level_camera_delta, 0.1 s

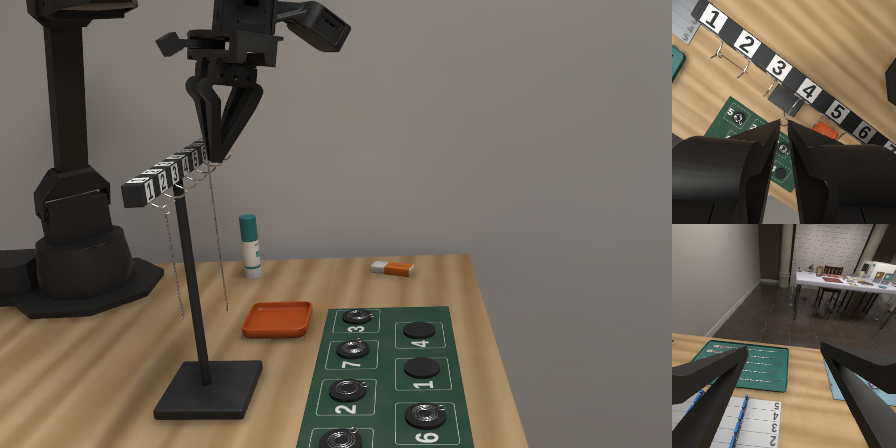R -241 44 -60, 93 36 -5, 0 -14 -99, 66. L -114 102 577, -18 98 -9, -46 0 89, 7. Camera 1157, -2 30 95, 100 7 0

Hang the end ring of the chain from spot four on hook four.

R500500500500500500500 L499501500500500500495
